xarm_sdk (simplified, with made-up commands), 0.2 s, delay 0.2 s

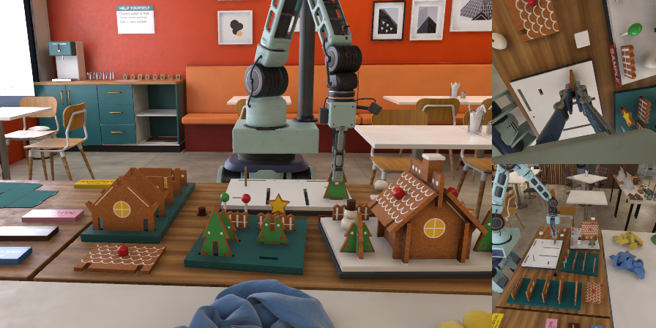R 374 183 93, 0 -1 -100, 100 -2 0, 7. Base. Camera 1452 14 382, -97 -6 -24, -6 100 -1
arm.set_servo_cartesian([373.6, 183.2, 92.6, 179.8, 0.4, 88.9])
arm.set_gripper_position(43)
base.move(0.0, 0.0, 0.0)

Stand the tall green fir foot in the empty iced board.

arm.set_servo_cartesian([373.9, 183.2, 88.9, 179.7, 0.4, 88.9])
arm.set_gripper_position(155)
